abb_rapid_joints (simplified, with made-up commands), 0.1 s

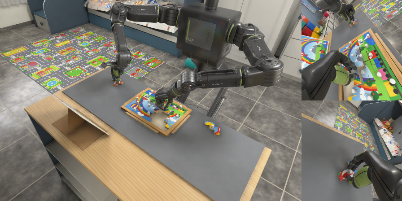R joints 99 42 -125 98 -95 97 -11, 430 -324 34, 1 0 -100, -40 -92 0, 19, tips 15 30 124, 24 64 125, 6 64 125, -10 40 66, -21 39 60. L joints 90 37 -103 97 105 -42 -29, 472 54 71, 1 0 -100, -18 98 0, 5, tips 15 -36 124, 24 -57 126, 7 -56 126, -10 -40 63, -22 -39 57. Torso joints 304. Base. Camera 1093 455 732, -60 -47 -65, -63 78 3
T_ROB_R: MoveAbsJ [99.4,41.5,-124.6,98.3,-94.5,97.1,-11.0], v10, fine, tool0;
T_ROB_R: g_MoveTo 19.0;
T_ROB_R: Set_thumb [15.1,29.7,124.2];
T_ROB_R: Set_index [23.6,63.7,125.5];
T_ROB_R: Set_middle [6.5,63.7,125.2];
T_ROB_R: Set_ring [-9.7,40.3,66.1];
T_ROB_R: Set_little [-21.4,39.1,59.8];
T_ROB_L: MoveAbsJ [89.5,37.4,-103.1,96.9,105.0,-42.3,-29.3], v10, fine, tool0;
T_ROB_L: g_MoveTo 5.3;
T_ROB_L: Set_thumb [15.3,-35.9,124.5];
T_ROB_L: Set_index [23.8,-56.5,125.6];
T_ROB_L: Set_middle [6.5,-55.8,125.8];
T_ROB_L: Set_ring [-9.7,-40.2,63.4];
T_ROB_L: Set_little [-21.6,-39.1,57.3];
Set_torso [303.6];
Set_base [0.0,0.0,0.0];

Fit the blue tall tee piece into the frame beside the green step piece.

T_ROB_R: g_MoveTo 18.8;
T_ROB_R: Set_thumb [15.3,29.6,124.3];
T_ROB_R: Set_index [23.7,64.5,125.5];
T_ROB_R: Set_middle [6.5,64.4,125.2];
T_ROB_R: Set_ring [-9.7,40.4,66.2];
T_ROB_R: Set_little [-21.3,39.1,59.9];
T_ROB_L: MoveAbsJ [89.3,37.5,-103.1,96.8,105.1,-42.4,-29.6], v30, fine, tool0;
T_ROB_L: g_MoveTo 0.0;
T_ROB_L: Set_thumb [15.4,-38.6,123.8];
T_ROB_L: Set_index [23.5,-55.5,125.2];
T_ROB_L: Set_middle [6.5,-54.1,125.0];
T_ROB_L: Set_ring [-9.8,-40.2,64.1];
T_ROB_L: Set_little [-21.4,-39.1,57.2];
Set_base [0.1,0.0,0.0];
